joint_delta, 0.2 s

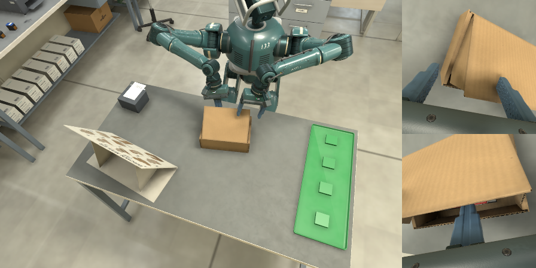R joints 132 40 -118 118 -78 58 -107, 445 -103 130, 36 22 -91, 4 -97 -22, 0. L joints 130 24 -113 97 120 -66 78, 473 35 166, 22 -21 -95, 20 -95 26, 85. Torso joints 255. Base. Camera 1176 69 1059, -52 -20 -83, -23 97 -9

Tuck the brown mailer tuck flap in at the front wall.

R500499500498499501499501 L499499499500500499499499 B500500500
